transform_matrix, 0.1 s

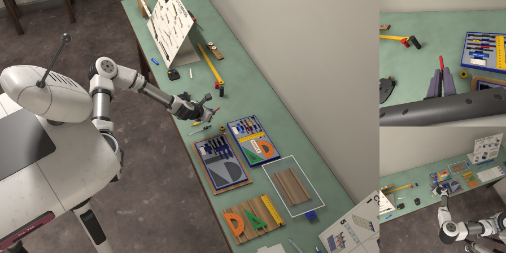R 821 132 879, 75 9 -65, 13 -99 1, 6. Base. Camera 69 -724 2186, 37 51 -78, 80 -60 -1
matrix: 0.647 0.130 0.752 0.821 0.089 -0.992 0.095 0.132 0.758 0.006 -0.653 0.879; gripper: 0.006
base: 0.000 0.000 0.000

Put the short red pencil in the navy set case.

matrix: 0.622 0.292 0.727 0.812 0.187 -0.957 0.224 0.113 0.760 -0.003 -0.650 0.879; gripper: 0.004
